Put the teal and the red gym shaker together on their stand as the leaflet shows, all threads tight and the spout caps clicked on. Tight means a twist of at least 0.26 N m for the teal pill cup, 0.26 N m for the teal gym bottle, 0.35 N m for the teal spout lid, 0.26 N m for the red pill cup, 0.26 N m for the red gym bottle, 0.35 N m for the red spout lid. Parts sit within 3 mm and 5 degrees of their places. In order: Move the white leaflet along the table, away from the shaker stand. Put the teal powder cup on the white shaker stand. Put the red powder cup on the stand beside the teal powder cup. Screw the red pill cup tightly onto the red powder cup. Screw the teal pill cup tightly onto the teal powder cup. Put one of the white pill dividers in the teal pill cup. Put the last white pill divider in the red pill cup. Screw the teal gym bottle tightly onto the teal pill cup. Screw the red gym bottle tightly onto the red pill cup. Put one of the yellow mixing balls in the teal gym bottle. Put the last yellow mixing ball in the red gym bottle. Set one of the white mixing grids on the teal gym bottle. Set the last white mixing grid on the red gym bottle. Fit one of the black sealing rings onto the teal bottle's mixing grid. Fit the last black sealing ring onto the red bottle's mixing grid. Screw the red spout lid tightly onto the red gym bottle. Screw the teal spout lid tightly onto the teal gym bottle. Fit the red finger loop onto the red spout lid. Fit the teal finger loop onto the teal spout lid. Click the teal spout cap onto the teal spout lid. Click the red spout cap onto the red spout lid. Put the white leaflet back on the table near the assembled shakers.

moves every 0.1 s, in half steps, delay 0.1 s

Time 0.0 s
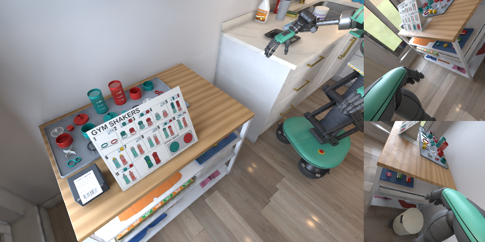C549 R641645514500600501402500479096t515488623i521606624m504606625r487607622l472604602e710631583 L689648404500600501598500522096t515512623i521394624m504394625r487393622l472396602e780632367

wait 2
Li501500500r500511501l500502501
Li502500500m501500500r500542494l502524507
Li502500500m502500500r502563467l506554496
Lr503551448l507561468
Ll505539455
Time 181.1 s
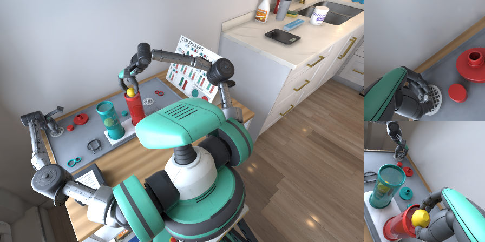C549 R439636420500600500408500538036t514520624i524571625m506572626r490543556l478542551e540616424 L330689405500600500561500421017t515469625i523437625m506437625r490460566l479461559e391647315

Rt500498500i500502500m500502500 Lt500495500i500505500
Rt500496500i500504500m500504500r500499501l500499501 Li500505500m500505500
Rt500492500i500508500m500508500r500500503 Lt500497499i500502500m500501500
Rr500499504l501498505 Lt501492498i500503499m500503499r500499498l500499498
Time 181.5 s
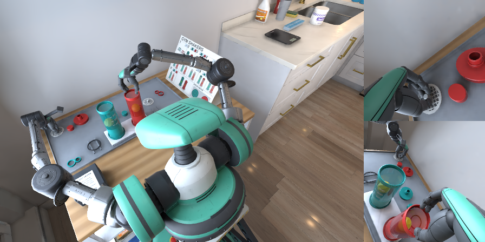C549 R439636420500600500408500538042t514518624i524575625m506575626r490543556l478541551e540616424 L330689405500600500561500421007t515464625i523443626m506442625r490460566l479461559e391647315

Ri500505500r500498507l501499504 Lt501488496i499505498m500505498r500500497l501500497
Rl501498504 Lr500500497l501500497
Rt501500500r500500503l501499505 Li499505498m499506498r500500497l501500497
Rr500500502 Lt500492497r500500497
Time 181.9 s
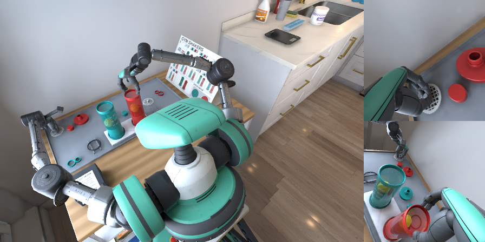C549 R439636420500600500408500538054t514512624i524581625m506581626r490541563l479539556e540616424 L330689405500600500561500421004t516461624i523444625m507442625r490460563l479461557e391647315

R500494500r500500502 L501494498r500500497l500500498
R500482500 L501484498i499504499m500504498r500500497l500500498
R501468498r500499501 L500474500l500500498
R501460498r500499501 L500466500m500505498r500499497l500499498
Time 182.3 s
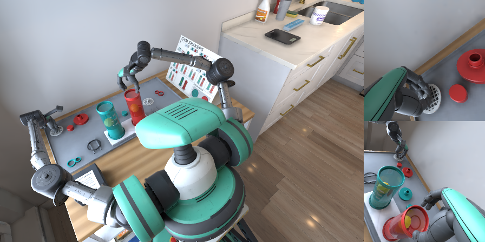C549 R438633420500600500408500538053t515512624i524581625m506581626r490541565l479538560e539616424 L330687405500600500561500421004t515462624i523444625m506443625r490460559l479461554e391647315

R501462498e492480487 L502466501
R500472500 L503472499
R500482500 L501482498t500492498r499499499l500499499
hold
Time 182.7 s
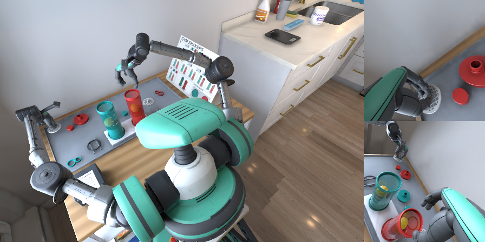C549 R439626420500600500408500538053t515512624i524581625m506581626r490540566l479539560e538612422 L330681405500600500561500421004t515462624i523444625m506443625r490459557l479460552e392644316

hold
Lt500493498i500503499m500503498r500498499l500499499
Lt500495498i500502499l500499500
R504498505500498500500t500506500i500494500m500494500 L503492499t500497499i500501500m500502499r500499501l500500501
